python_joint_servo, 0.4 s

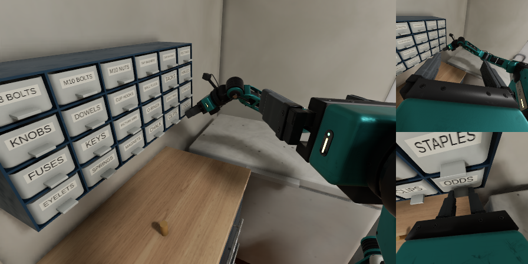R joints 74 28 -47 73 -144 70 30, 719 -230 235, 82 0 -58, 0 -100 0, 32. L joints 63 49 4 121 -71 77 3, 352 178 470, 43 -90 -11, -90 -42 -7, 94. Torso joints 218. Camera 380 435 556, 37 -79 -48, -91 -42 0
right.servo_j([1.298, 0.496, -0.818, 1.275, -2.511, 1.229, 0.525])
right.gripper.move(0.032)
left.servo_j([1.100, 0.852, 0.069, 2.119, -1.242, 1.336, 0.051])
left.gripper.move(0.094)
torso.move(0.218)

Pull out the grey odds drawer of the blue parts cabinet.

right.servo_j([1.281, 0.524, -0.813, 1.341, -2.513, 1.258, 0.549])
right.gripper.move(0.000)
left.servo_j([1.103, 0.852, 0.068, 2.121, -1.242, 1.335, 0.054])
